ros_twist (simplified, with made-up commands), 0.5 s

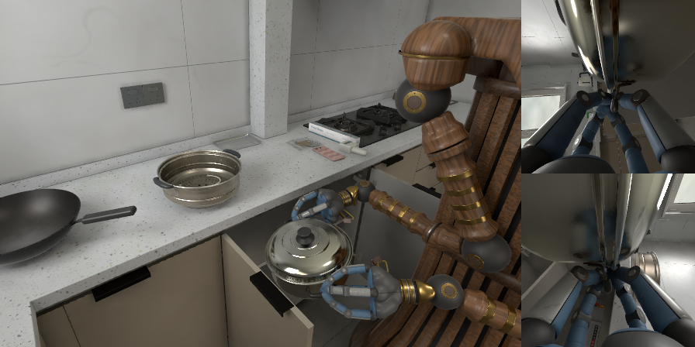R 239 -504 773, 93 -31 -21, -9 -72 69, 1, tips 0 -12 179, 9 -4 177, 9 9 175, -13 -7 178. L 397 -215 775, 69 -71 -15, -58 -43 -69, 1, tips 0 18 180, 8 9 175, 4 -3 171, -9 -6 175. Camera 894 141 1433, -54 -70 -47, -79 61 0

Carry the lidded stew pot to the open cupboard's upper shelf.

right_twist: {linear: {x: -0.001, y: 0.000, z: -0.106}, angular: {x: 0.00, y: 0.00, z: 0.00}}
right_gripper: {position: 0.000}
right_thumb: {thumb_x: 0.000, thumb_y: 0.000, thumb_z: 0.000}
right_index: {index_x: 0.000, index_y: 0.000, index_z: 0.000}
right_middle: {middle_x: 0.000, middle_y: 0.000, middle_z: 0.000}
right_ring: {ring_x: 0.000, ring_y: 0.000, ring_z: 0.000}
left_twist: {linear: {x: 0.000, y: 0.000, z: -0.105}, angular: {x: 0.00, y: 0.00, z: 0.00}}
left_gripper: {position: 0.000}
left_thumb: {thumb_x: 0.000, thumb_y: 0.000, thumb_z: 0.000}
left_index: {index_x: 0.000, index_y: 0.000, index_z: 0.000}
left_middle: {middle_x: 0.000, middle_y: 0.000, middle_z: 0.000}
left_ring: {ring_x: 0.000, ring_y: 0.000, ring_z: 0.000}
